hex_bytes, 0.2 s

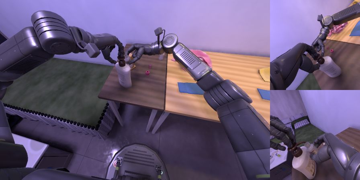R -45 314 431, -73 55 -39, -53 -11 84, 29, tips 15 24 124, 23 67 126, 5 67 125, -10 43 56, -22 42 51. L -87 250 359, 20 95 26, -58 32 -74, 28, tips 15 -25 124, 24 -69 125, 6 -69 124, -10 -40 66, -21 -39 60. Base. Camera 460, -2 81 58, 100 3 0

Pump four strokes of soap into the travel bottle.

800800800800800800DA6800800800800800800800800800800800800800800800809818845800800800B52800800800800800800800800800800800800800800800800800800
